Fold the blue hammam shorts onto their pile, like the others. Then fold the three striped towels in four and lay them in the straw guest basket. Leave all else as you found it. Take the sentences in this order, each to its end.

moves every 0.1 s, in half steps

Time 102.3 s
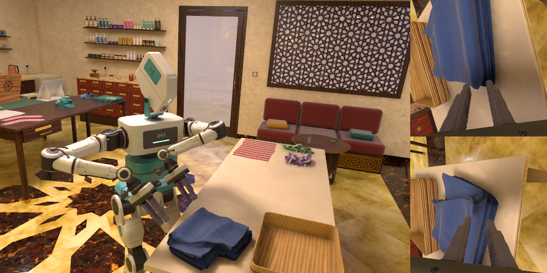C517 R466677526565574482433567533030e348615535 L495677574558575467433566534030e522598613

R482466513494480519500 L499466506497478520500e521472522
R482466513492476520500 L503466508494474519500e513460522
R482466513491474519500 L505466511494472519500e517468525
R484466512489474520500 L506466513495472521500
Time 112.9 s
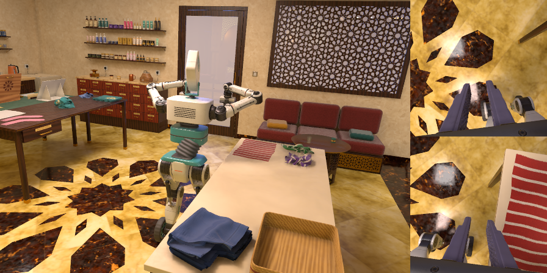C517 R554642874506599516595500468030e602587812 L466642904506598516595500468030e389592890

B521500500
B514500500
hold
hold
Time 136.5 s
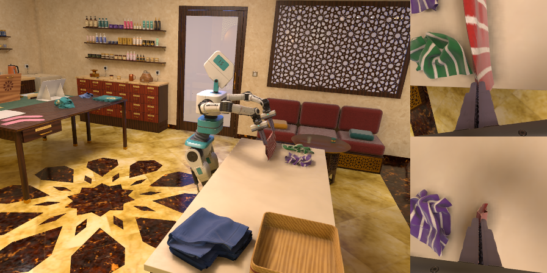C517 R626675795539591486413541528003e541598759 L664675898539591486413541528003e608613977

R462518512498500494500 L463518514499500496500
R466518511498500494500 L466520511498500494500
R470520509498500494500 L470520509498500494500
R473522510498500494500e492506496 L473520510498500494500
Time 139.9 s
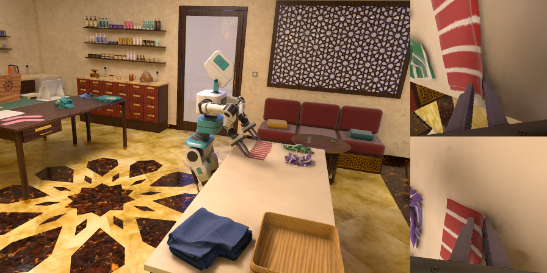C517 R596703806562575477429566523019e549604764 L634703908563574478429567523019e593630995

hold
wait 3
L498500501501500502500
R497498500 L498498501
R496496501501498502500 L496494501501500502500
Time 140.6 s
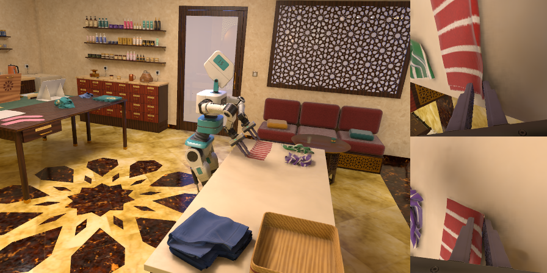C517 R596703806562575477429566523019e549604764 L634703908563575478429567523019e593629995

R496494501502498503500e480504489 L494494502501500504500
R494494502503500505500e478506486 L492492503502500506500
R492492503502500506500e482496485 L491488504503500508500
R492486503503500508500e480492489 L491486504503500508500
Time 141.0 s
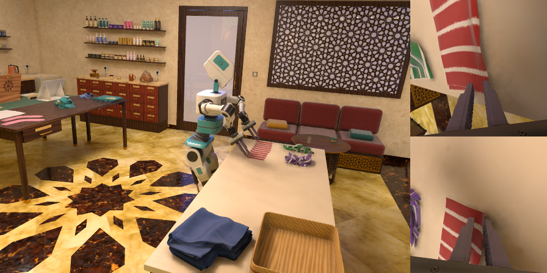C517 R594701806559578479426563524019e545604761 L632700909559578479426563524019e593628995

R490486502502500510500e479486488 L489486505504500509500
R490482502504500512500e476486490 L488482504504500512500
R490480502504500512500e476484490 L490480502504500512500
R490478502504500512500e476482490 L491480504505500514500
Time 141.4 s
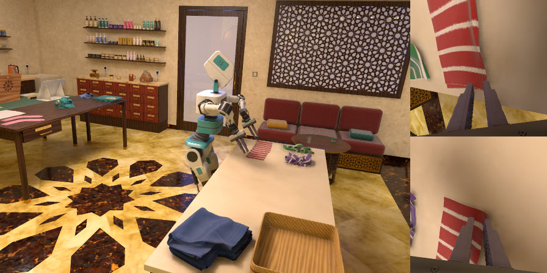C517 R592697807553583481421556525019e540601759 L629697910553583481421556526019e593625996

R491476504504500512500e479480491 L492478503505500514500
R491476504505500514500e477484492 L494478502504498512500
R491476504503496515500e476484490 L496478501504496512500
R491474501500486514500e468488489 L497476495502486516500
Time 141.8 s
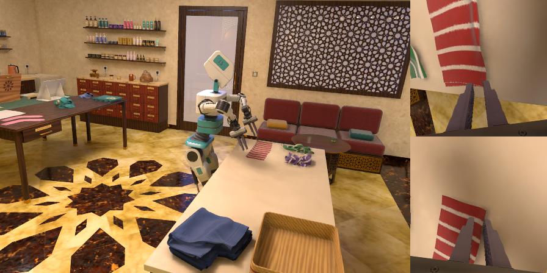C517 R590691808543589485415546525019e535597757 L628692910544589485415546525019e595621995

R492472499497476517500e462492485 L498472490498474518500
R490472497495470518500e462496485 L499470481495470518500
R492470496495468518500e462498485 L499468474497470517500
R490468493497470517500e466504490 L500468466497470517500
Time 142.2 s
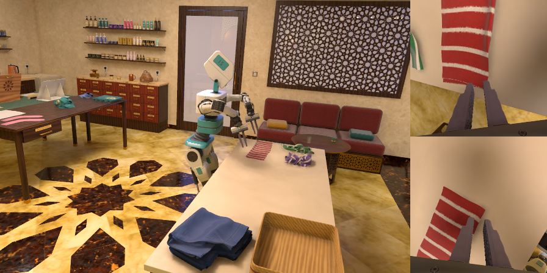C517 R588686807535593491407536507019e527596754 L627686907535593491407536507019e601618988

R490466490497470517500e468504489 L501468460497470517500
R489466488495468518500e475494493 L500470456495470518500
R488466486497468520500e486490500 L500470451495470518500
R488466486495470518500 L500474451497470517500
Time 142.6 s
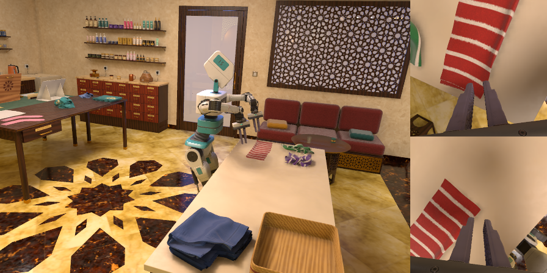C517 R585677804523597496404521481019e521595753 L627678896522597496404521481019e609615975

R488468486495470518500 L500478451497470517500
R489468488495470518500 L500482451495470518500
R489470488495470518500 L498486452497470517500
R490472490498470514500 L499494457496470512500
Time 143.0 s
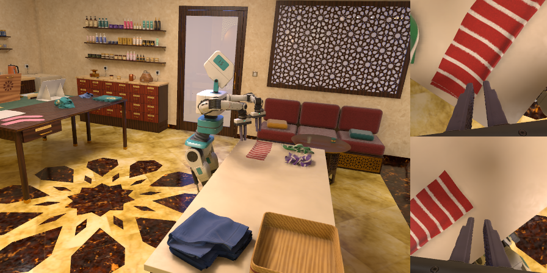C517 R583670802511599497409509459019e521593753 L627674885510599498409508459019e614614963

R491474491497470510500 L500498458497472510500
R490474493497470507500 L502500462499472506500
R493476493499470506500 L501500463500472503500
R493476490500472503500 L501502463500472503500
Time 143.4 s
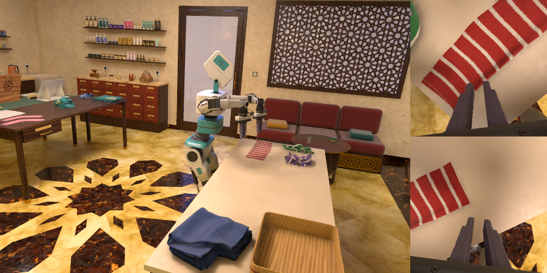C517 R581665800506600498420504440019e519592753 L627675877506600499420504441019e616614953

R493476493500472503500e487494499 L501504463500472503500
R493478493500470503500e488492501 L502504462498472501500e505496462
R493478493500470503500 L502504462498472501500e502492464
R493478493501472504500 L501506463500472503500e502500462
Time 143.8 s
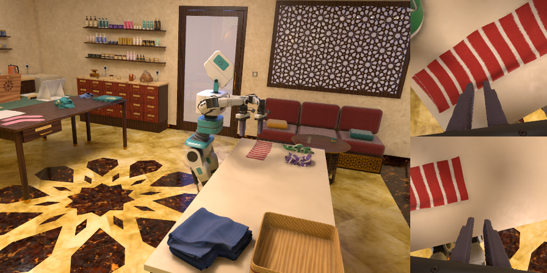C517 R579659799505600500436503424019e517591753 L627675868504600500434503425019e617614944

R493478493501472504500 L501510463500474503500
R493480493500472503500 L501512463500474503500
R493482493500472503500 L499512464500474503500
R493484493500474503500 L500512468500476503500
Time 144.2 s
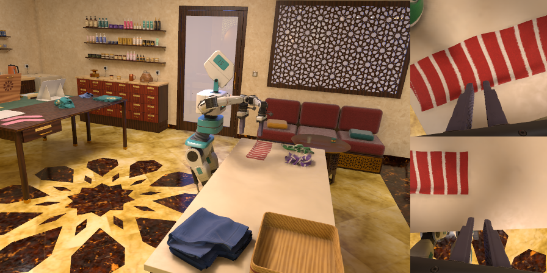C517 R577655797502600500453501412019e515590753 L627678860502600501451501413019e617615935

R494486495500476503500 L502514472498478501500
R495488496500480503500 L502514474498480501500
R496490498500484503500 L499512478498484501500
R496492498498488501500 L500510483498488501500
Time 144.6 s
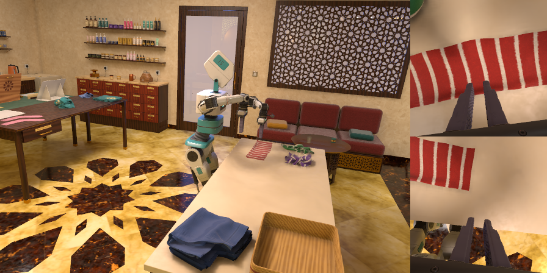C517 R576653796501600500465501406019e515590753 L627681856501600500462500407019e616617930

R497494500498490501500 L500508486500492500500
R497496500500494500500 L499506491500494500500
R499498498500496500500 L499504496500496500500
L500502497
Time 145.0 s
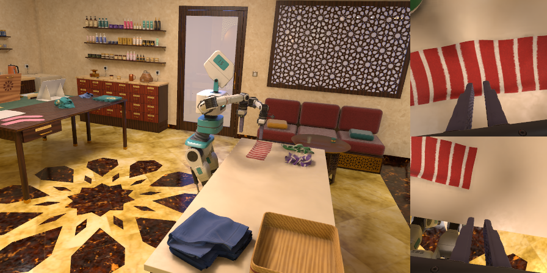C517 R576652796500600500471500404019e515590752 L627682854500600500467500406019e616618928

hold
hold
L502510499500500500540
L505522497500500500540
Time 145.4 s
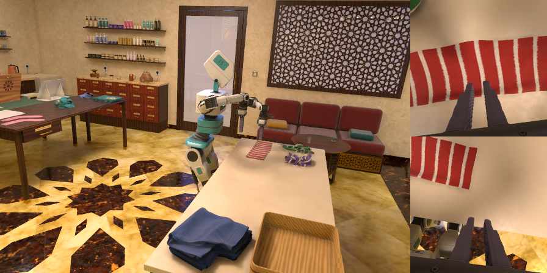C517 R576652796500600500471500404019e515590753 L627683853500600500467500406019e615618927

L510536493500500500540
L511546492500502500534
L510550493
L509550496e497520492
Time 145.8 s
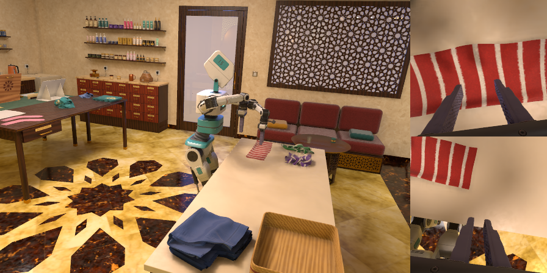C517 R576652796500600500471500404019e515590753 L629693852500600500466500406061e615623925

L505550497e498516497
R500500500 L502548499
L500538500
L500528500
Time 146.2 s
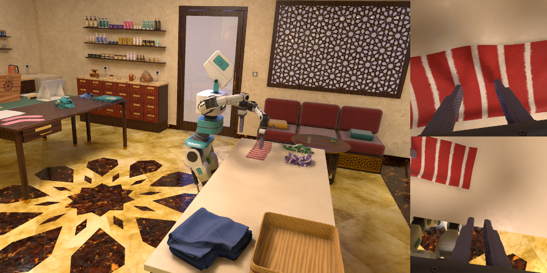C517 R576652796500600500471500404019e515591753 L630703851500600500466500406061e614627924

L500516500
hold
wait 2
L500506500
L500512500
